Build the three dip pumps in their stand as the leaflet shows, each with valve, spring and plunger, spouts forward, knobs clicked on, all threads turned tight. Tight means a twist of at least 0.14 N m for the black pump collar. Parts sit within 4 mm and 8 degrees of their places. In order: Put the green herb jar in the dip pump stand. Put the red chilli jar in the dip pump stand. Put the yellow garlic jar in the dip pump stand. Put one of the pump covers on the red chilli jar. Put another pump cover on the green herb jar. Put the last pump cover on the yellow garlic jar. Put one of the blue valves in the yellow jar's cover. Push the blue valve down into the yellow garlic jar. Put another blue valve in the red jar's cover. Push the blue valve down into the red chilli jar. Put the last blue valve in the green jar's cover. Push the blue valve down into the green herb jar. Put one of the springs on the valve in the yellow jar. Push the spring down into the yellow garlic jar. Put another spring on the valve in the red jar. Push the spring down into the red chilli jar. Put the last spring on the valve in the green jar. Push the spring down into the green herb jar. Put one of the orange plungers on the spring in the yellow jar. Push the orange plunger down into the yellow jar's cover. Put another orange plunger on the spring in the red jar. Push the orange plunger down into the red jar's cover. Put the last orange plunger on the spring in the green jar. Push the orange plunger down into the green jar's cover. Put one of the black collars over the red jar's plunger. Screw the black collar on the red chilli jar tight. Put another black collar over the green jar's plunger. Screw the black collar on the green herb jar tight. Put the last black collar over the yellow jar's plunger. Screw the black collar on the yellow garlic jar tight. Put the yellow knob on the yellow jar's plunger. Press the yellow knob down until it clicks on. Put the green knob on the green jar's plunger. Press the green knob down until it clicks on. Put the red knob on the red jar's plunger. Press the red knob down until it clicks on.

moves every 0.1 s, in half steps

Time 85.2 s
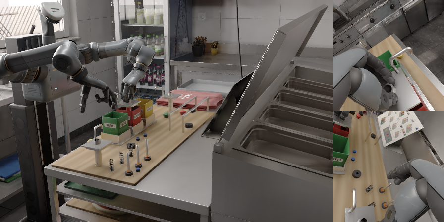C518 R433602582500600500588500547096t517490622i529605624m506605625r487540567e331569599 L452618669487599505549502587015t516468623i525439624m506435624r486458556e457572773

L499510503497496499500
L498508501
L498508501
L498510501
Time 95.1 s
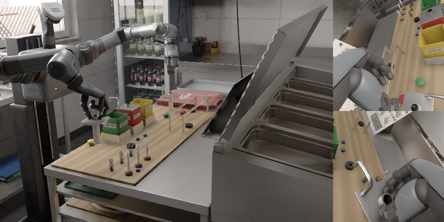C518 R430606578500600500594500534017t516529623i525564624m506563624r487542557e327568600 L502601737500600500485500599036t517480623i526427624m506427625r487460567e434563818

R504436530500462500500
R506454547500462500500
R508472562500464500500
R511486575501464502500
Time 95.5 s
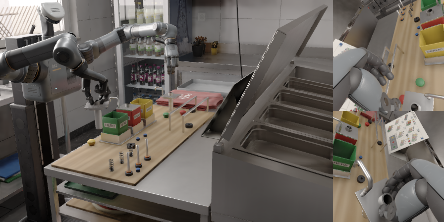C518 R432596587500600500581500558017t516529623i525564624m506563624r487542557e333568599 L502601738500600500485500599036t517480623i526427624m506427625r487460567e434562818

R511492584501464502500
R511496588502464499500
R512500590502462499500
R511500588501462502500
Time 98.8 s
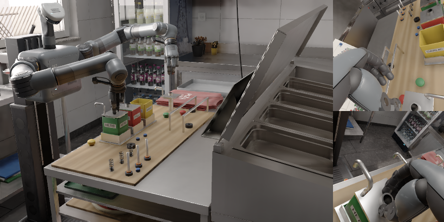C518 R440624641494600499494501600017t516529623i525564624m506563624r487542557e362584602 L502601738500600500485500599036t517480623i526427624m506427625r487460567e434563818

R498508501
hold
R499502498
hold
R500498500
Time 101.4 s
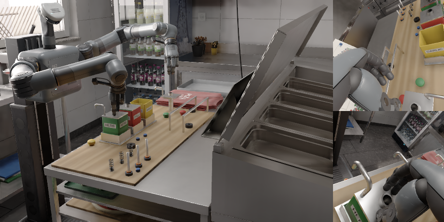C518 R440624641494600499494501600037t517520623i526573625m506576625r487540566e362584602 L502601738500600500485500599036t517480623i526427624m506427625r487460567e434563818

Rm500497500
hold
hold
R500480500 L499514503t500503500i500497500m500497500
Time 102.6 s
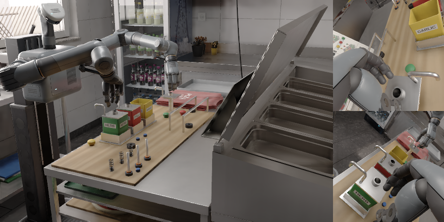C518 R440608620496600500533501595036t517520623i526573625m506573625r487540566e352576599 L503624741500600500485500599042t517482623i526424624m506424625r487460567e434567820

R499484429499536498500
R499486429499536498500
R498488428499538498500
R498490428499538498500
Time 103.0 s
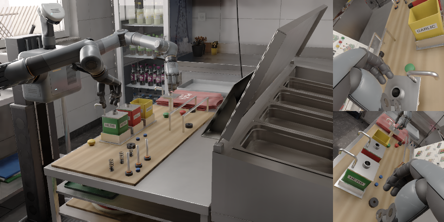C518 R439605605497600501558501582036t517520623i526573625m506573625r487540566e346574598 L503624741500600500485500599042t517482623i526424624m506424625r487460567e433567820

R499488429499536498500
R499488429499536498500
R499490429498536497500
R500490431498536497500
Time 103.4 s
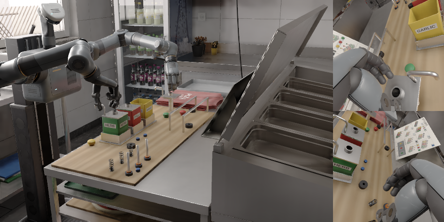C518 R439603589499600501578500563036t517520623i526573625m506573625r487540566e341573598 L503624741500600500485500599042t517482623i526424624m506424625r487460567e433567820

R499490434499534498500
R500492447499526498500e494490501
R500494463499518498500
R499496482498510501500
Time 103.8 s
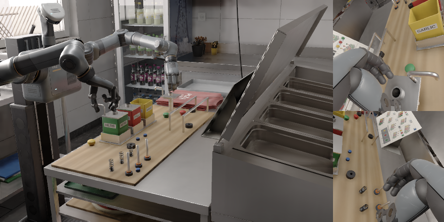C518 R439601579500600501588499548036t517520623i526573625m506573625r487540566e340572598 L503624741500600500485500599042t517482623i526424624m506424625r487460567e433567820

R500500496498504501500
hold
hold
L500510500500502500500
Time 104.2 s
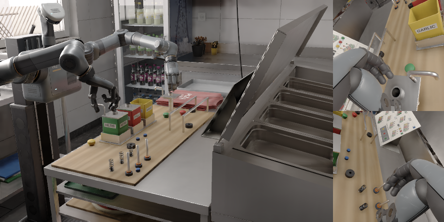C518 R439601579500600500588500547036t517520623i526573625m506573625r487540566e340571598 L503625741500600500485500599042t517482623i526424624m506424625r487460567e433567820

L500522500500504500500
L502526499
L500526500500502500500
L500520500
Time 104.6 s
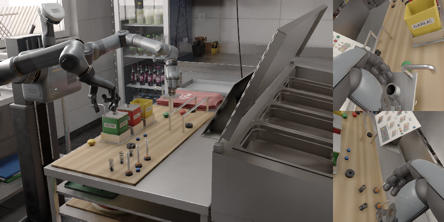C518 R439601579500600500588500548036t517520623i526573625m506573625r487540566e340571598 L503630741500600500487500599042t517482623i526424624m506424625r487460567e435569820

L500514500
L500508500
hold
hold
R500500500 Lt500494500i500504500m500505500
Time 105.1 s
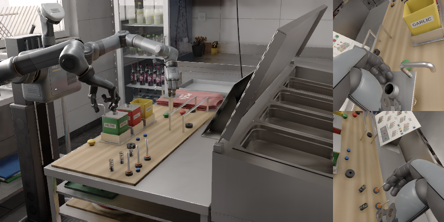C518 R439601579500600500588500548036t517520623i526573625m506573625r487540566e340571598 L503631741500600500487500599041t517482623i526425624m506425624r487460567e435569820

hold
Li500504500
Lt500496500i500504500m500499500
Lt500497500i500504500
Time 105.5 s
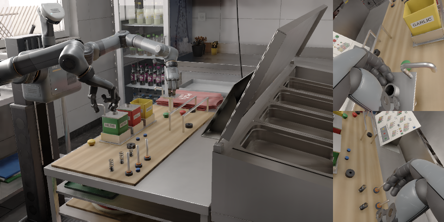C518 R439601579500600500588500548036t517520623i526573625m506573625r487540566e340571598 L503631740500600500487500599031t517476623i526429624m506427624r487460567e435569820

Lt500497500i500504500
Lt500497500i500504500
Lt500496500i500504500
Li500504500
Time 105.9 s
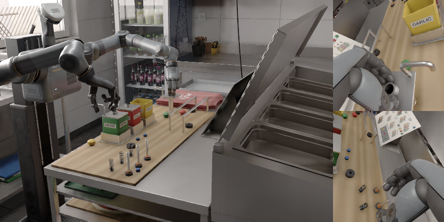C518 R439601579500600500588500548036t517520623i526573625m506573625r487540566e340571598 L503631741500600500487500599027t517474624i525434624m506426624r487460567e435569820

L500502500t500496500i500504500
Lt500496500i500504500
Lt501498500i500501500m500501500
Lt501490498i500504499m500505499r500500498
Lt502483495i499507498m500508498r500500497
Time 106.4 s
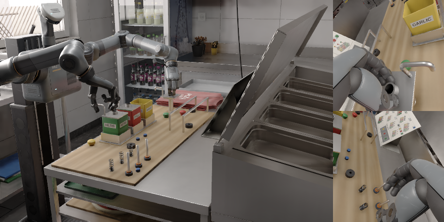C518 R439601579500600500588500548036t517520623i526573625m506573625r487540566e340571598 L503631741500600500487500599023t516471624i525436625m506429624r487459566e435569820

Lt502481494i499509497m500508498
Lt502481494i499512496m500507498r500500497
Lt503483495i499514496m500505499r500500497
hold
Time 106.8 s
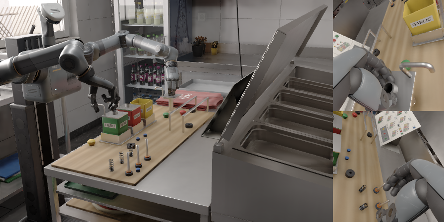C518 R439601579500600500588500548036t517520623i526573625m506573625r487540566e340571598 L503631741500600500487500599018t516469623i525435625m506434623r487459562e435569820

Lr500500497
L500496500
L500484500
L497464495r500499497
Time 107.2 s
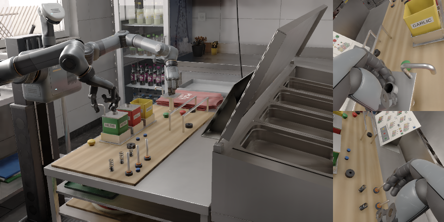C518 R440602579500600500588500548036t517520623i526573625m506573625r487540566e340571598 L503629741500600500487500599018t516469623i525436625m506434623r487459559e435569820

L489444485
L477434472498498501500e493476500
L465434455
L458436448500496500500r500499499
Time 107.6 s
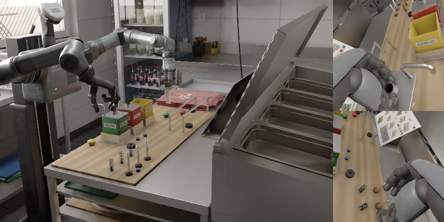C518 R439601579500600500588500548036t517520623i526573625m506573625r487540566e340571598 L497616734500600500486500599018t516469623i525436625m506434623r487458557e433565820

L455440445
L455438445500496500500
L456438444500496500500
L455442443498496501500
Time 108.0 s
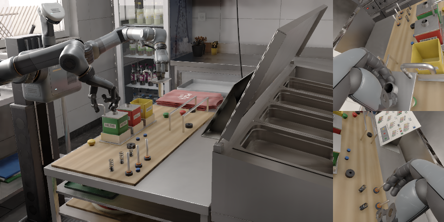C518 R439601579500600500588500548036t517520623i526573625m506573625r487540566e340571598 L488603722500600500482500598018t516469623i525436625m506434623r486458556e434562818

L453446442498496501500
L449454439
L446464434500498500500
L445480432500496500500
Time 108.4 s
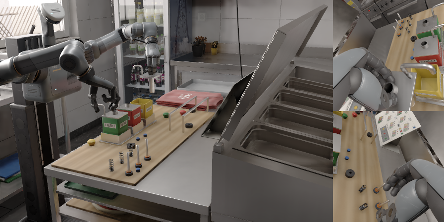C518 R439601579500600500588500548036t517520623i526573625m506573625r487540566e340571598 L476594708500600500480500598018t516469623i525436625m506434623r486458556e437561814

L444496431498496501500e522490469
L447518436498496501500t505483495
L457542449500496500500
L472566468500496500500
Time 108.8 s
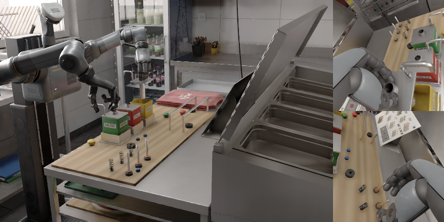C518 R439602579500600500588500548036t517520623i526573625m506573625r487540566e340571598 L466601695499600500477500597018t517469623i525435625m506434623r486458556e442560807

L488580486498496501500
L497576499
L501558502
L498534501
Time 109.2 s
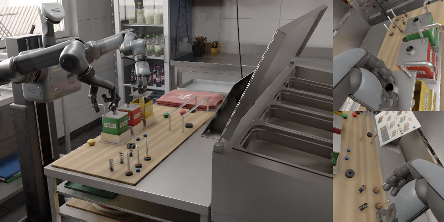C518 R439601579500600500588500548036t517520623i526573625m506573625r487540566e340571598 L466615694499600499476500597018t517469623i525435625m506434623r486458556e444565807

L497512499
hold
L501498502
L501498502
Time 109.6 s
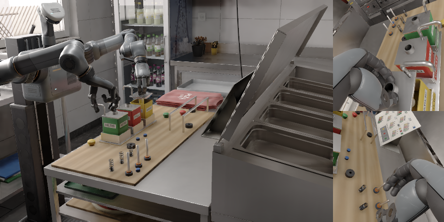C518 R439601579500600500588500548036t517520623i526573625m506573625r487540566e340571598 L465616694499600499476501597018t517469623i525435625m506434623r486458556e444566807

hold
hold
L500502500t502483495
L501506502501502502500
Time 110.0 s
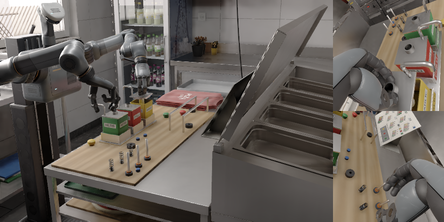C518 R439601579500600500588500548036t517520623i526573625m506573625r487540566e340571598 L465617694499600499476500597018t517469623i525435625m506434623r486458556e444566807

L499508503
L499508503498502501500
L501508502498502501500
L500508500
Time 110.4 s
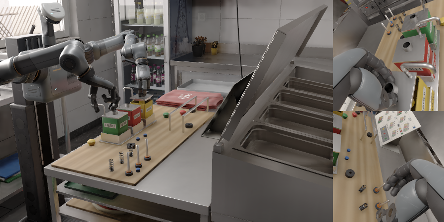C518 R439601579500600500588500548036t517520623i526573625m506573625r487540566e340571598 L466619695497600499477501597017t516469623i525435625m506434623r486458556e444567807

L498508501500502500500
L498508501
L500508500
L500508500
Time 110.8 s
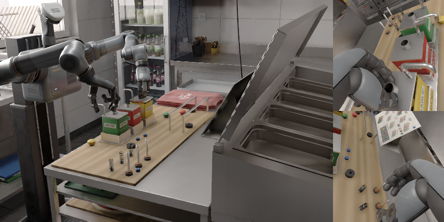C518 R439601579500600500588500548036t517520623i526573625m506573625r487540566e340571598 L466621695497600499478501598017t516469623i525435625m506434623r486458556e445568807

L500508500
L500508500
L498508501
L498508501e499496498
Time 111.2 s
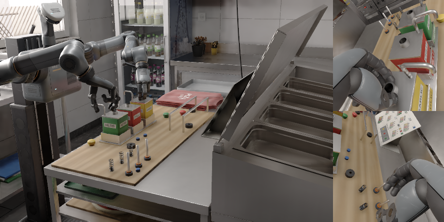C518 R439601579500600500588500548036t517520623i526573625m506573625r487540566e340571598 L466623695497600499478501598017t516469623i525435625m506434623r486458556e445568807

hold
L500498500
hold
hold
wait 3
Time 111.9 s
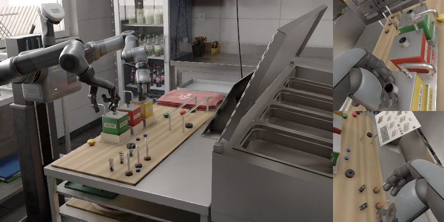C518 R439601579500600500588500548036t517520623i526573625m506573625r487540566e340571598 L466624695498600499478501598018t516469623i525436625m506434623r486458556e445568807

Lt504484495
L500500500t502492498i499507498m500502499
Lt499500500i500499500m500499500
Lt500501500
Lt500501500i500498500m500498500
Lt500502500i500498500m500498500
Lt500503500i500497500m500496500
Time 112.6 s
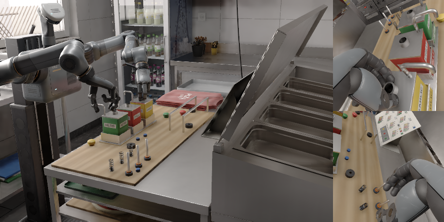C518 R439601579500600500588500548036t517520623i526573625m506573625r487540566e340572598 L466624695498600499478501598022t516471624i525433625m506432623r486458556e445568807

Lt501509500i501493500m500492501r500501504
Lt501508500m500494501r500501505
Lt501505500m500497501r500501505
Li500499500m500501501r500501506
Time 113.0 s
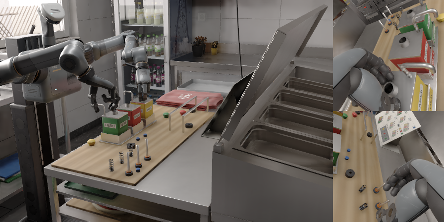C518 R439601579500600500588500548036t517520623i526573625m506573625r487540566e340572598 L466624695498600499478501598037t517479624i526426625m506426624r487459561e445568807

Lr500501505
Li500501499m500501500r500501504
Lr500500502
hold
L501498502r500500501
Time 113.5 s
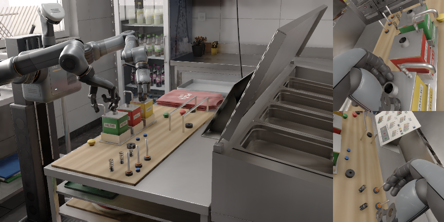C518 R439601579500600500588500548036t517520623i526573625m506573625r487540566e340572598 L466624695498600499478501598036t517479624i526427624m506427624r487460566e445568807

L501496502
L500494500
hold
hold
